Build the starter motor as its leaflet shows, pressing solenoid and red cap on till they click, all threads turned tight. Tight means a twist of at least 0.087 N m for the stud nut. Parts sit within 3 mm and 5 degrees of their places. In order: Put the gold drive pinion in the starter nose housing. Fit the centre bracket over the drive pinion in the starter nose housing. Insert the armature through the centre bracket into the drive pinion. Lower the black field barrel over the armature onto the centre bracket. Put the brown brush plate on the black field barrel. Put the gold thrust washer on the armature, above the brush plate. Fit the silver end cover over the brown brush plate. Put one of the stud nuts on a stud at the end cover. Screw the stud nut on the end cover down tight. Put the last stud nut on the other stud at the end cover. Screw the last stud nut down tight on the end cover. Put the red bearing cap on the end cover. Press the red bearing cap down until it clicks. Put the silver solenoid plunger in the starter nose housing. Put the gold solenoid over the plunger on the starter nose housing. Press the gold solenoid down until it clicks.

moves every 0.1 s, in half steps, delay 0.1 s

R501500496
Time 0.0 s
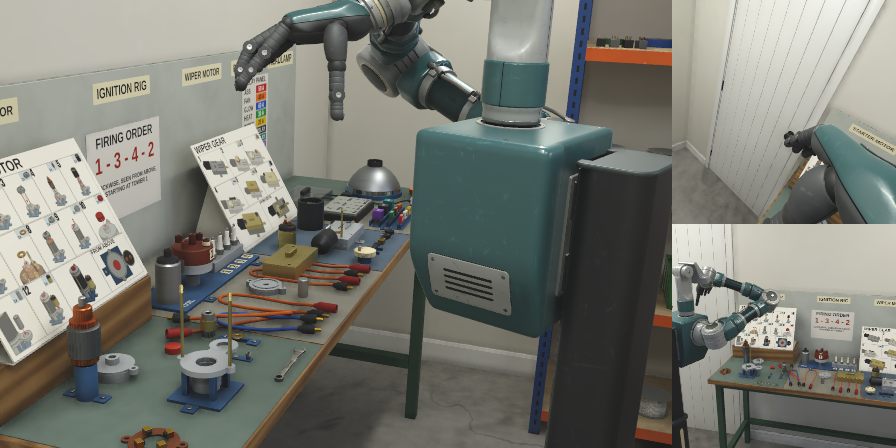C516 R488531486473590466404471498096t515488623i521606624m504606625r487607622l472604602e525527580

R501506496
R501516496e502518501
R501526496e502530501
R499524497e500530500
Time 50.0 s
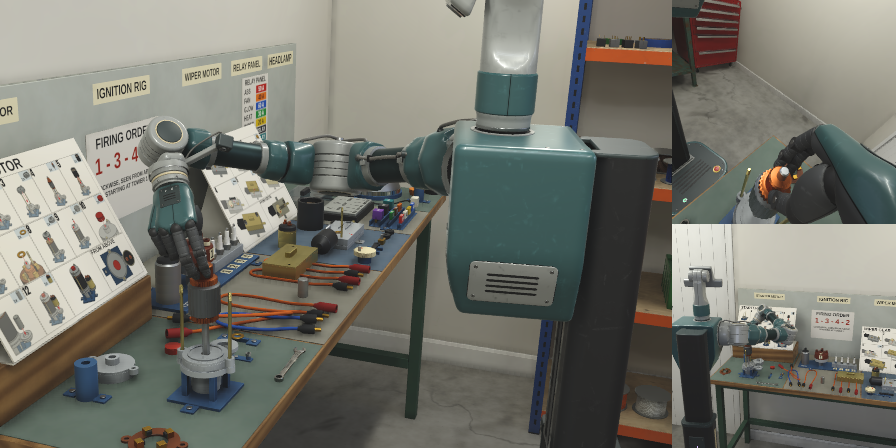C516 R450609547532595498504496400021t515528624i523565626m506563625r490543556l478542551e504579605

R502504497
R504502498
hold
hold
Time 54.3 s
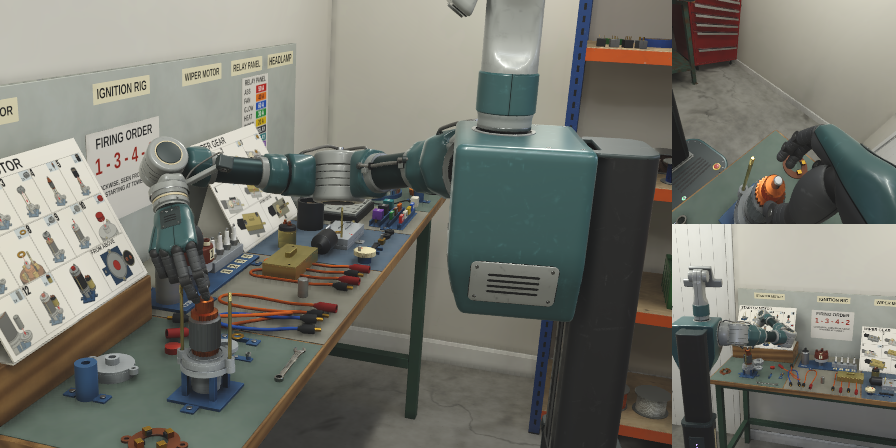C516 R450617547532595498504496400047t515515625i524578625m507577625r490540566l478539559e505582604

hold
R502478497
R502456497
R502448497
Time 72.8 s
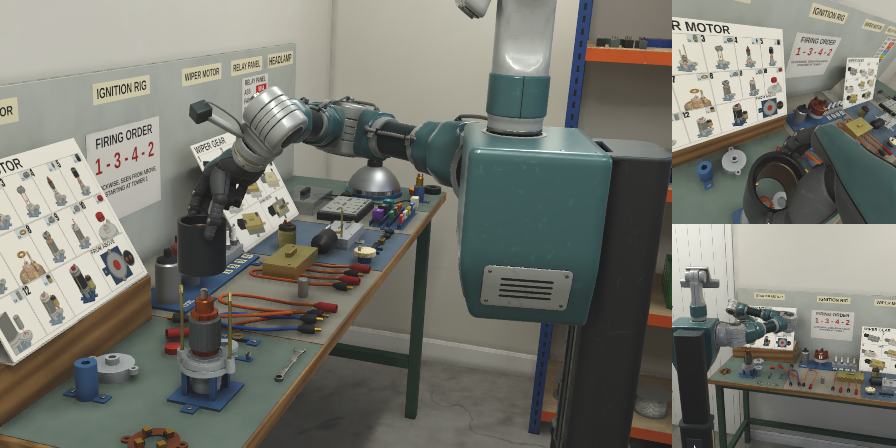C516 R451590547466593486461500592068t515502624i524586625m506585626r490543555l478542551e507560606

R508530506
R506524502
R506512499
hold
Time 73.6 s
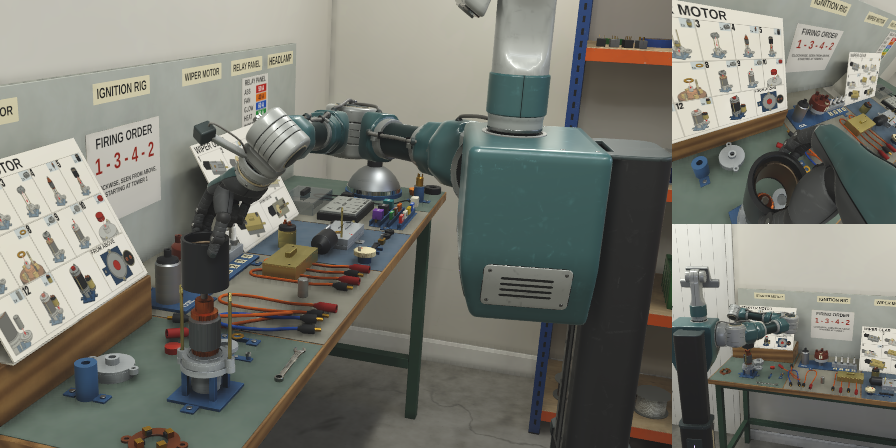C516 R452597548466593486461500592068t515502624i524586625m506585626r490543555l478542551e509562607

R502504497
R503504495
R503504495
R504504498e504470505
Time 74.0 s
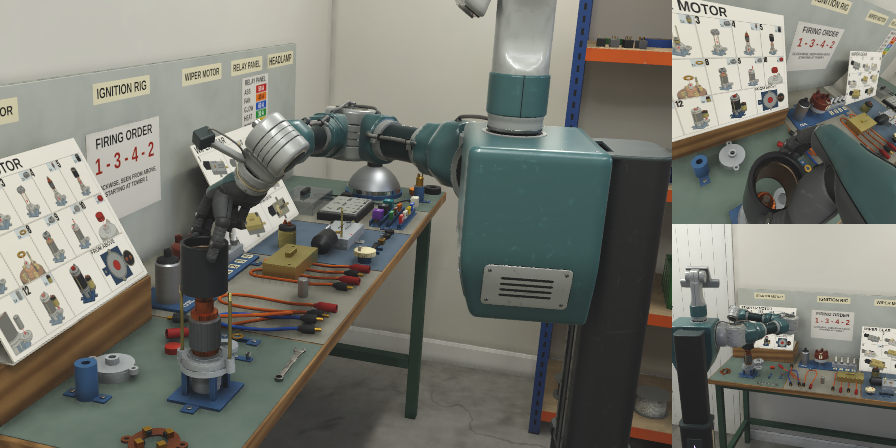C516 R452600548467593486461500592068t515502624i524586625m506585626r490543555l478542551e509563607

hold
hold
hold
hold
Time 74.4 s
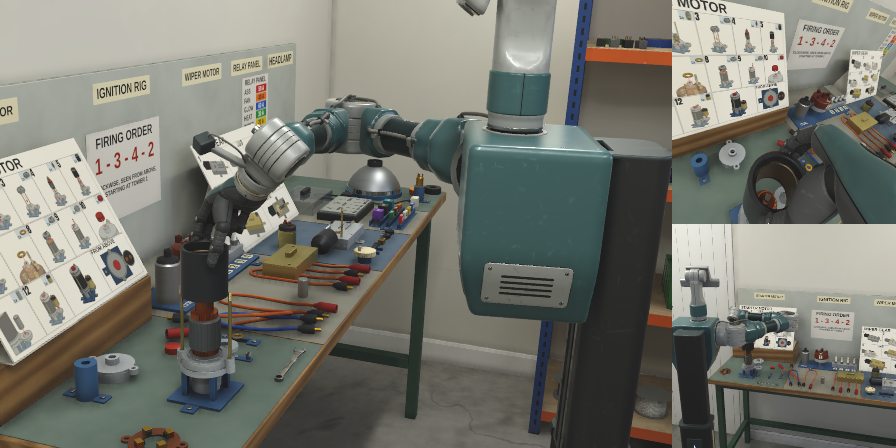C516 R452601548467593486461500592068t515502624i524586625m506585626r490543555l478542551e509559607

R502510497
R502530497
R504548498
R504552498
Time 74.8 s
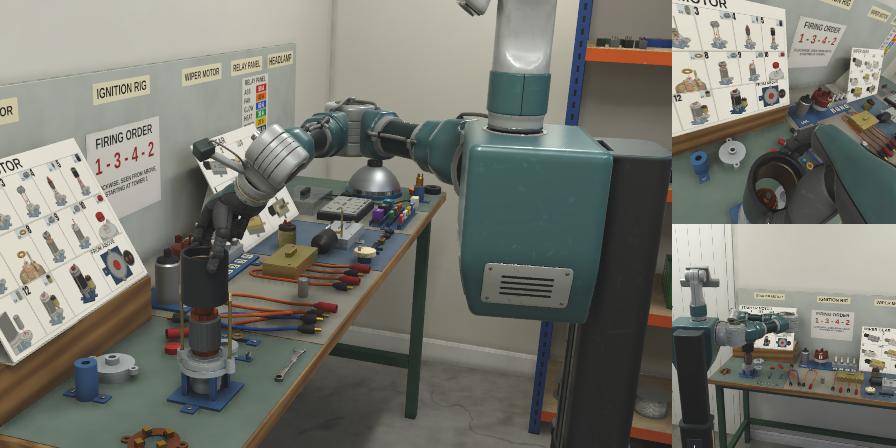C516 R452606548467593486461500592068t515502624i524586625m506585626r490543555l478542551e509562607

R504552498
R504552498e503522499
R504550498e503520499
R504548498e503518499
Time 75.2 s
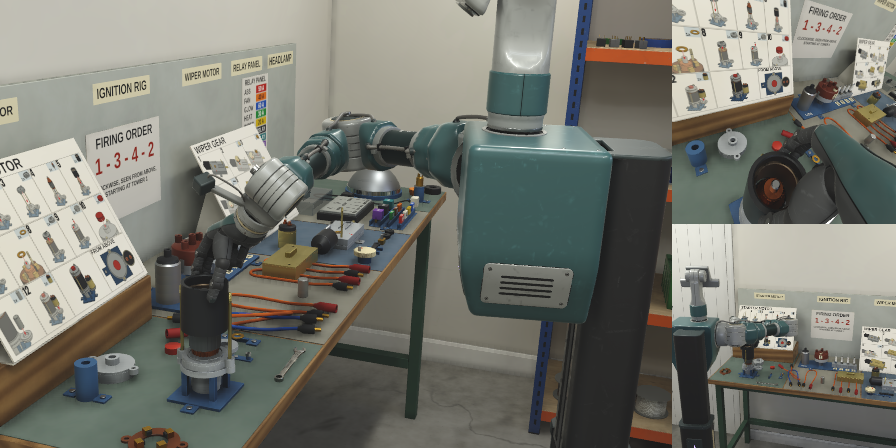C516 R452619548467593486461500592068t515502624i524586625m506585626r490543555l478542551e510568607

R504536498
R504524498
R504508498
R504498498
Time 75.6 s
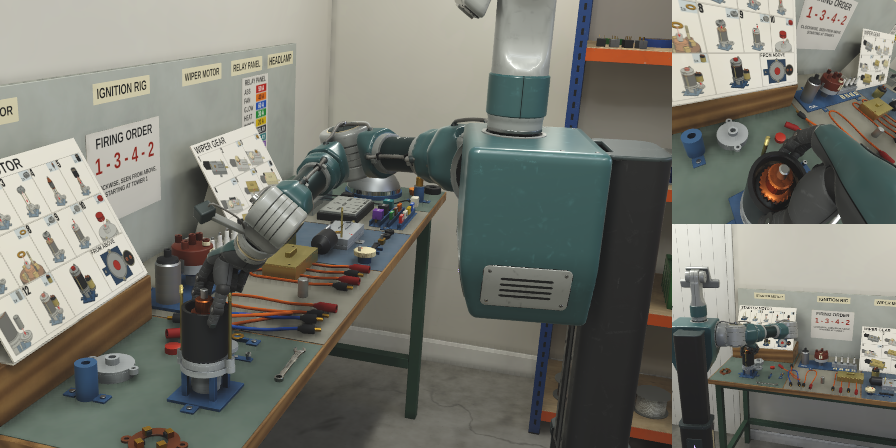C516 R452627548467593486461500592068t515502624i524586625m506585625r490543555l478542551e510571607

hold
hold
R502500497t501520500i499490500m500490499
Rt499500500i499500500m500500501
R502500497t500499500i500501500m500501500
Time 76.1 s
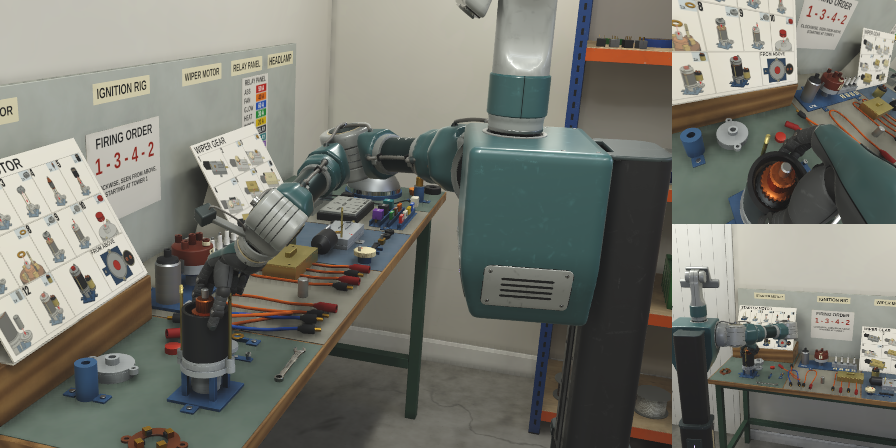C516 R452627548466593486461500592069t515502624i524586626m506586626r490543555l478542551e510571606

Rt500499500i500501500m500501500
Rt500499500i500502500m500502499
Rt500498500i500503500m500502500
Rt500493500i500510500m500511500r500498504l500499503
Rt500492500i500512500m500513500r500499503
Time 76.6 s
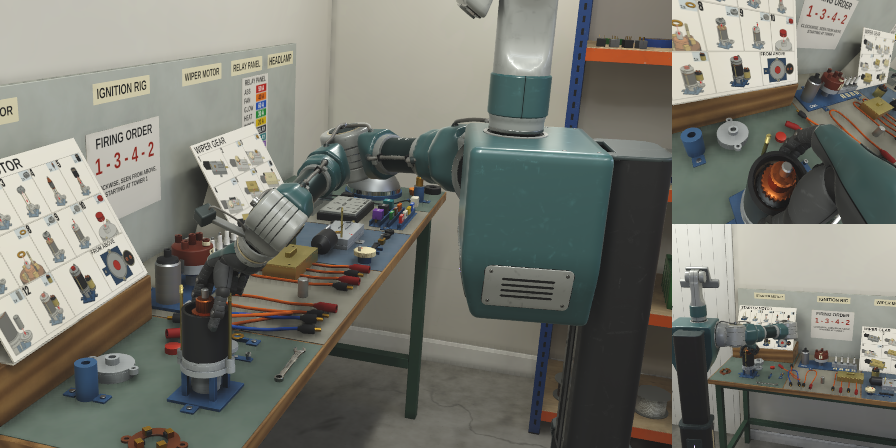C516 R452627548467593486461500592080t515497624i524592626m506591626r490543556l478542551e510571606

Rt500496500r500498507l501498506
Rr500499504l500499503
R501492498m500501500l500500503
R501478498r500500502l500500502
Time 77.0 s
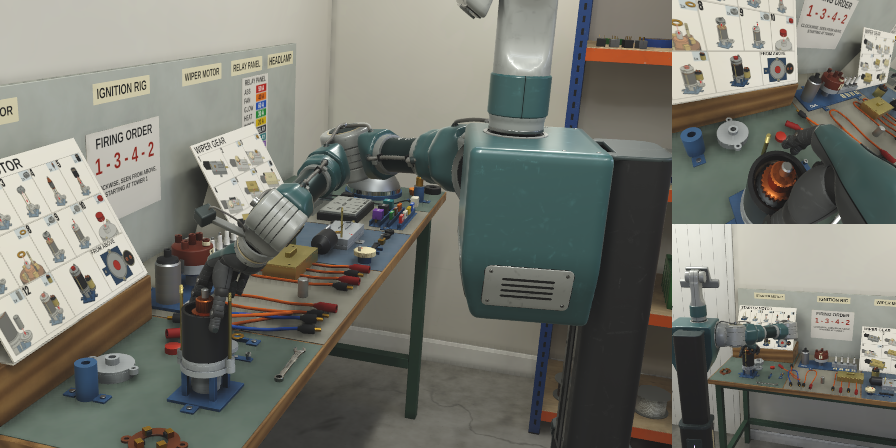C516 R452627548467593486461500592094t515493624i524601625m506601625r490541562l478540556e510571607

R502470497
R502470497r500500502
R501478498r500500502l501500501
R501488498
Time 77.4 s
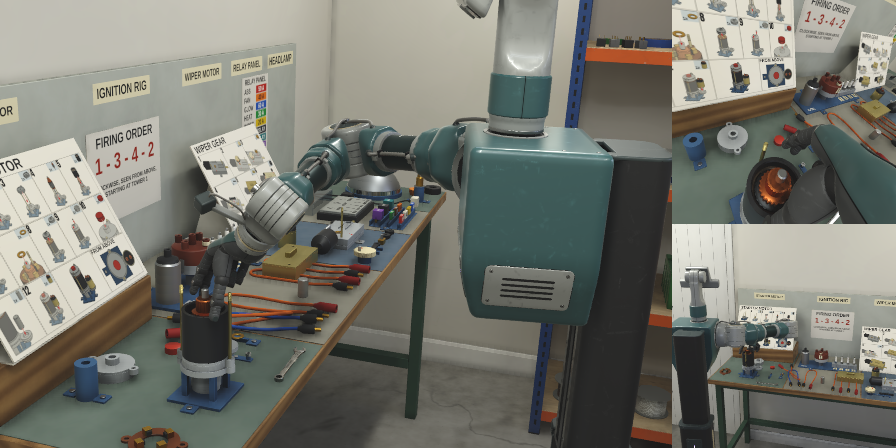C516 R452622548467593486461500592094t515493624i524601625m506601626r490541564l478540558e510569607

hold
Rr500499501l500499501
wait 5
Rm500499500
Rt500499500i497501500m499483498
Rt500497499i494503499m498457484
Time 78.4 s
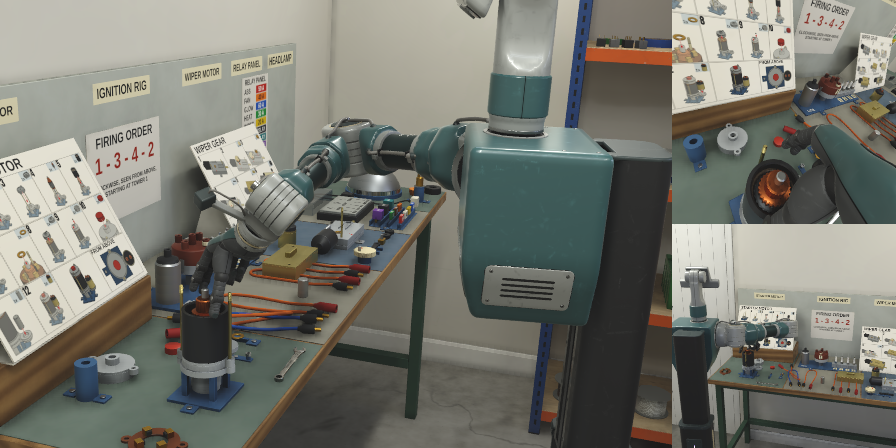C516 R452621548467593486461500592092t515492624i523602625m506597625r490540566l479539560e510569607

Rt500496499i493504499m499448461
Ri494503499m501464455
Rt500498499i497502499m501485467
hold
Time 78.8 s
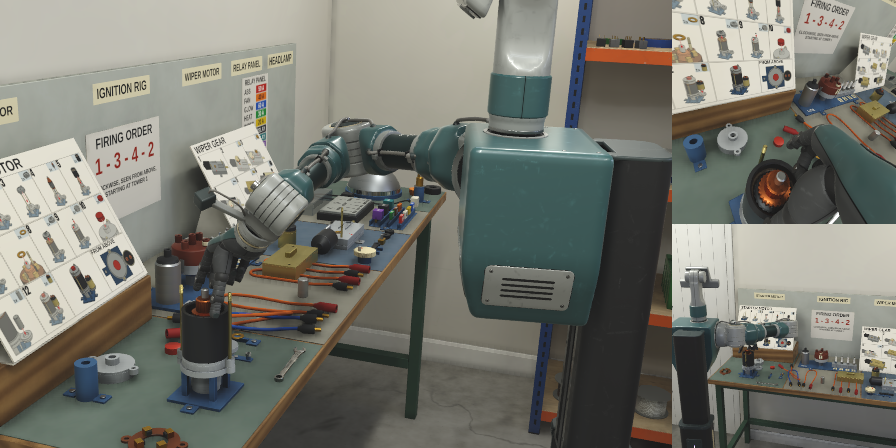C516 R452621548467593486461500592071t515489623i515606624m506545579r490540566l479539560e510569607

hold
Rm500500498
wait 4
R499496497t500502501i500499500
R501474496t500511502i500494502
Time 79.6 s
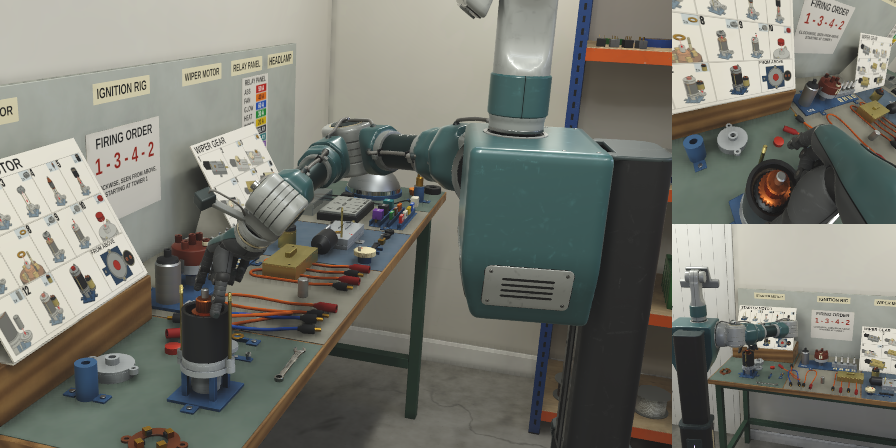C516 R452621548467593486461500592071t515488623i515605624m506544574r490540566l479539560e510569607

R500450493i500490501e496470499
R497434476501496498500t500507500i500491500e484464491
R490436452501490498500t500504500i500497500
R483470423501486498500t500501500i499500500
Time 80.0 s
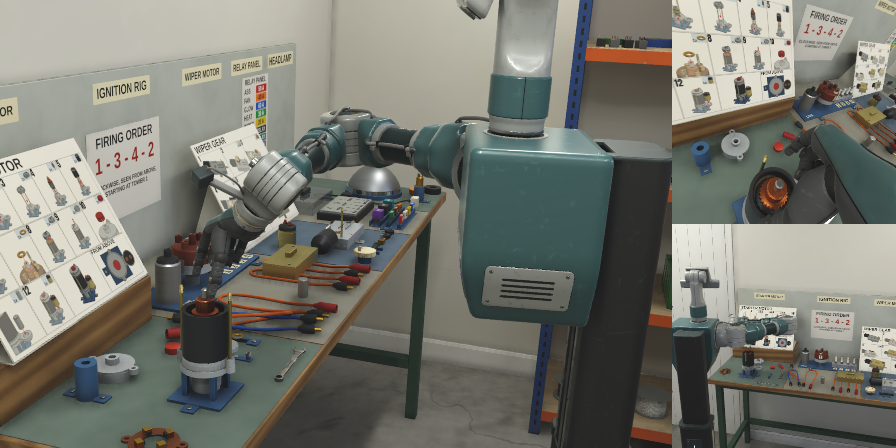C516 R451609543468593485458500591055t515499624i515594625m506544574r490540566l479539560e506563604

R478510402501482498500t500509501i500492501m500500499r500500499l500500499
R476534394502480497500t500502500i500499500m501500500r500501500l501500500e437516430
R475542395501480498500t500506500i500496500e444516430
R476550401501482498500t501516500i501486500m500500498r500501498l500501498e451524427
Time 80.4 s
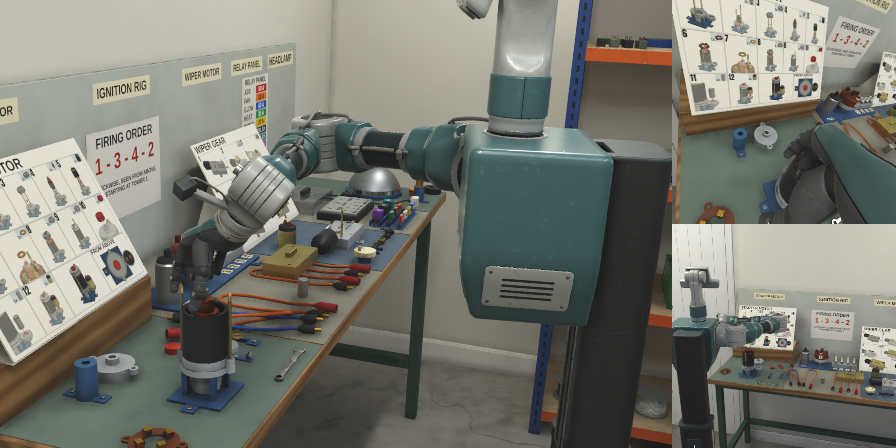C516 R446614522472594482446500584048t515504625i515591626m507544574r490540566l479539559e493566590

R482564410501482498500t500497500i500501500m500500501r500500501l500501500e462536435
R487582435500486500500i500506499r500499501l500500501e478544451
R493598461e491552467
R499608484500498500500t500496499e501554481
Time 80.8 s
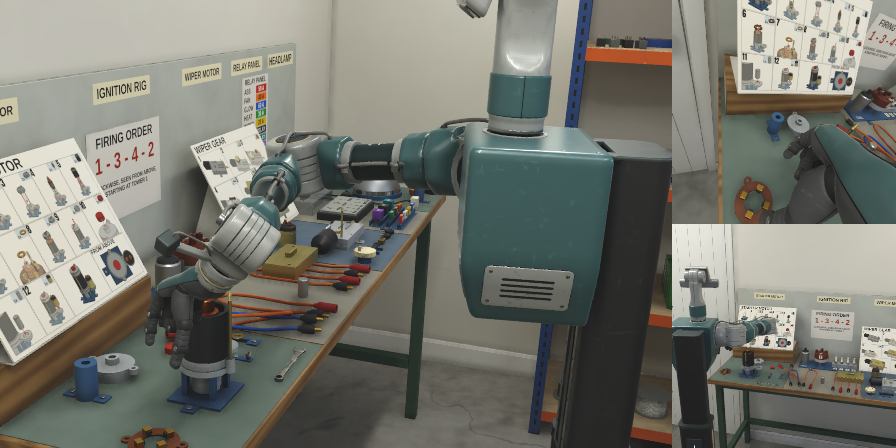C516 R443631508474595480439500579050t515502625i515591625m506544575r490540566l479539560e487574578

R502604497e506554487
R503580499e509542494
R503556499e506528495
R502528497
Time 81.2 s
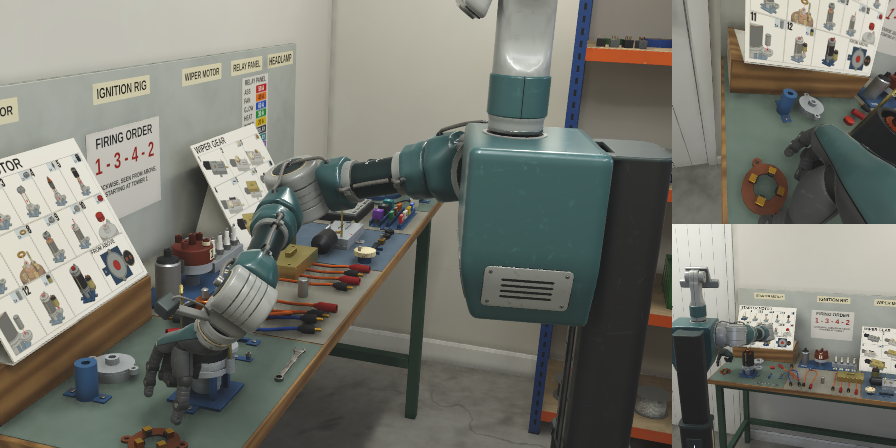C516 R443649507475595480438500579052t515501624i515592625m507544575r490540566l479539560e488583576

hold
R501498498
hold
hold
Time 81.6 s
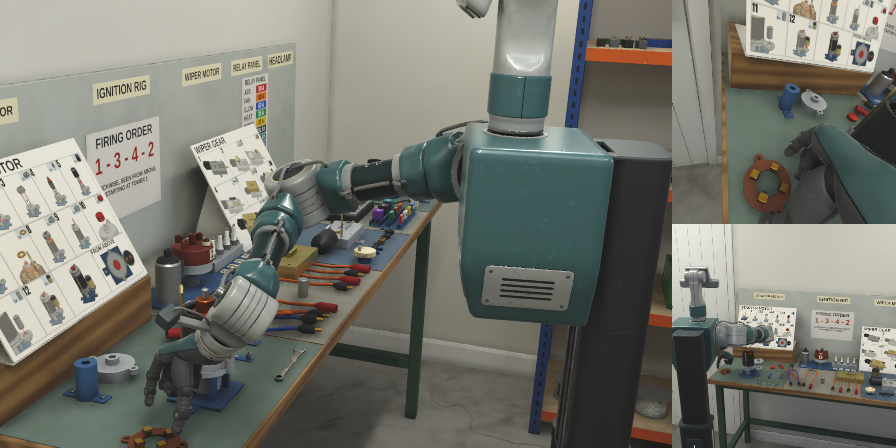C516 R443650507475595480438500579052t515501624i515592625m507544575r490540566l479539560e488584576

hold
R492520502
R482540505
R484550506
R492542502500498500500
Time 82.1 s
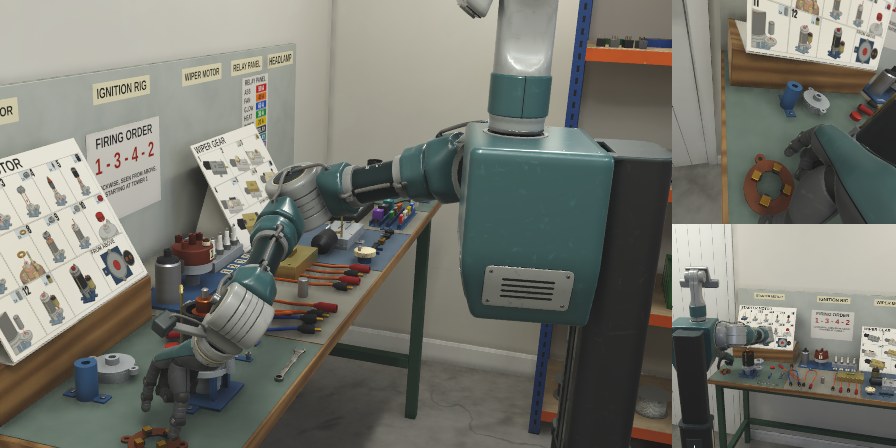C516 R440655508475595480438500579052t515501624i515592625m507544575r490540566l479539560e489587575

R498524499
hold
R501500498
hold
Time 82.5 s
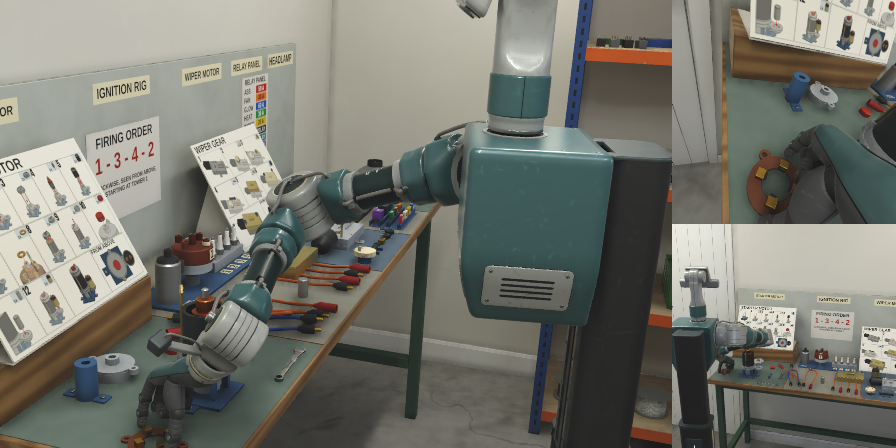C516 R439660508475595480438500578052t515501624i515592625m507544575r490540566l479539560e489589574

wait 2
Rt500506500i500494500
hold
Rt500506500i500494500
Rt500505500i500494500
Rt500505500i500494500
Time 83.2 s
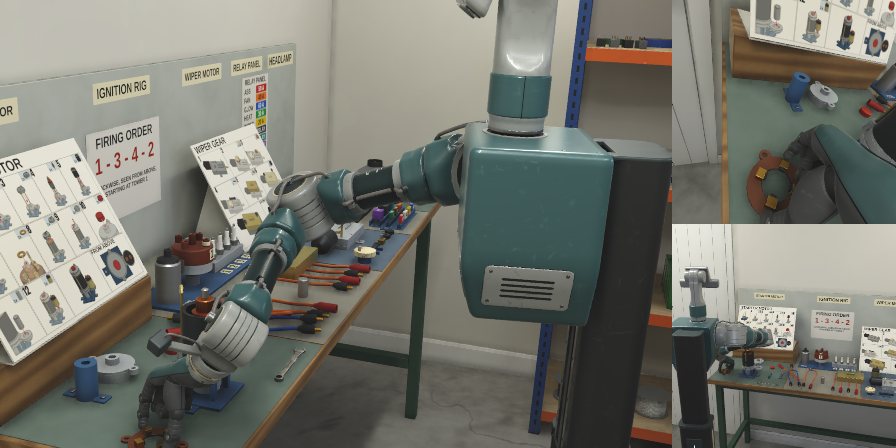C516 R439660508475595480438500578043t515507624i515586625m507544575r490540566l479539560e489589574

Rt500505500i500494500
Rt500505500i500495500
Rt500502500i500497500
Rt500508500i500492500m500500498r500501498l500500498
Rt501513499i501487499m500500497r500500497
Rt501515499i501485498m500500497r500500497l501500497
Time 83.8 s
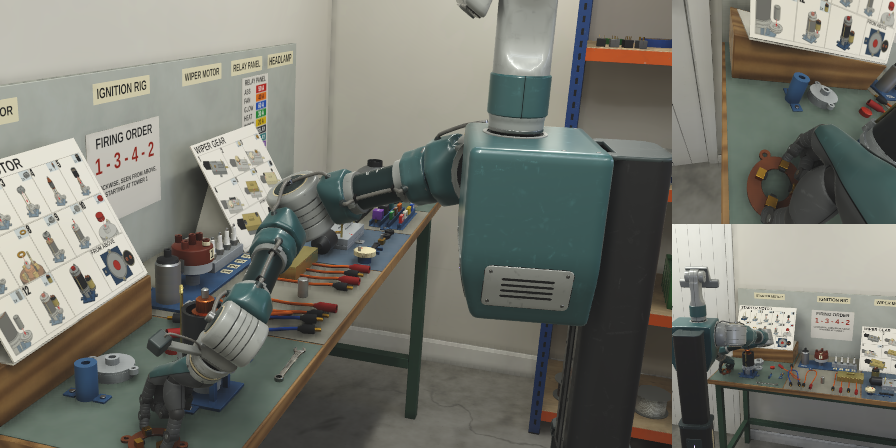C516 R439660508475595480438500578037t515510624i515581625m507544574r490540565l479539559e489589574

Rt501515499i502484498m500500497r500500497
Rm500500497r500500497l501501497
Ri501484498m500500497r500500497
Rm500500497r500500497l500500498
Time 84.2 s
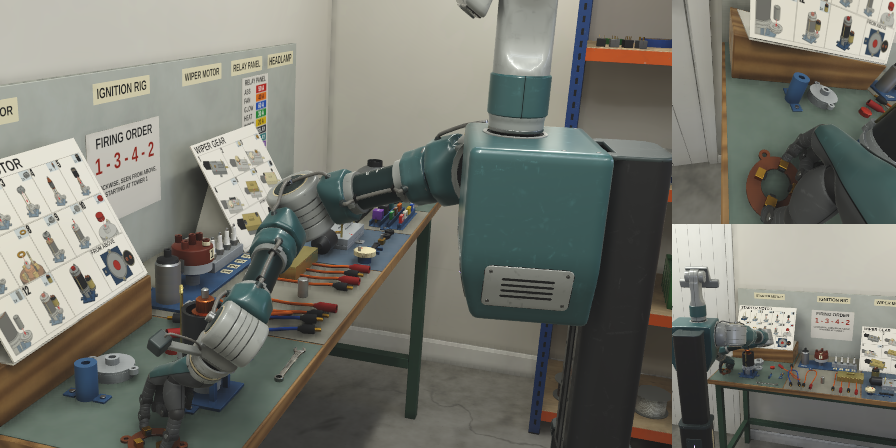C516 R439660508475595480438500578037t516511624i516581626m507544569r490540561l479540555e489589574

R502488497m500500497r500500497l500500498e496488502
R502466497e494478505
R501440498m500500497r500501498l500501498e493468510
R503420499e494460515
